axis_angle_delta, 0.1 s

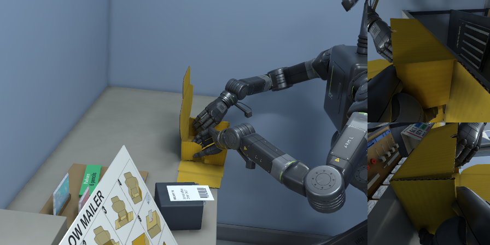R 518 -119 845, 68 3 -74, 5 100 8, 14, tips 17 37 122, 21 66 125, 4 66 124, -13 67 121, -27 70 109. L 517 97 850, 77 -14 -63, 18 98 0, 0, tips 15 -39 124, 21 -53 125, 5 -51 125, -12 -49 121, -27 -49 109. Base. Camera 514 1469 1502, 4 -93 -37, -99 -7 8

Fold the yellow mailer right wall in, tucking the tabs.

right position: 0.1 -0.7 -0.1; rotation: -0.53 -0.85 0.00 3.6; gripper: 2.8; thumb: -0.1 -1.2 0.2; index: 0.0 0.5 0.0; middle: 0.0 0.5 0.0; ring: 0.0 0.4 0.0; little: 0.0 0.4 0.0
left position: 0.0 0.0 -0.3; rotation: -0.77 -0.19 -0.61 0.3; gripper: 0.0; thumb: 0.2 -1.4 -0.5; index: 0.0 0.7 -0.3; middle: 0.0 0.4 -0.2; ring: 0.1 0.3 -0.1; little: 0.1 0.1 -0.1
base: 0.0 0.0 0.0
